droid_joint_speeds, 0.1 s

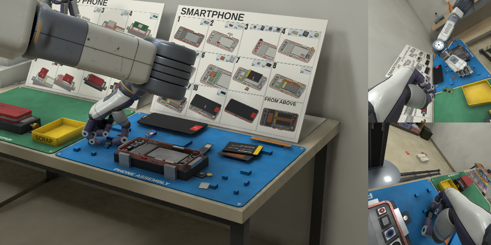R joints 58 42 -74 73 108 -73 -89, 529 -207 -2, 0 0 -100, -32 95 0, 11, tips 17 29 107, 17 65 108, 7 43 74, -10 40 66, -22 39 60. L joints 75 5 -48 44 -88 81 123, 664 -38 227, -5 -20 -98, -3 98 -20, 0, tips 14 -39 123, 22 -48 125, 4 -49 124, -12 -51 122, -28 -53 110. Torso joints 725. Base. Camera -652 -806 561, 88 31 -36, 32 -95 -1

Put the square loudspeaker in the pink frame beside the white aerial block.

[0.00, 0.00, 0.00, 0.00, 0.00, 0.00, 0.00, 0.94, 0.003, 0.044, 0.000, 0.007, -0.046, 0.001, 0.000, 0.000, 0.000, 0.000, 0.000, 0.000, 0.000, 0.000, 0.000, 0.00, 0.00, 0.00, 0.00, 0.00, 0.00, 0.00, 1.00, 0.000, 0.000, 0.000, 0.000, 0.000, 0.000, 0.000, 0.000, 0.000, 0.000, 0.000, 0.000, 0.000, 0.000, 0.000, 0.000, 0.000, 0.000, 0.00]
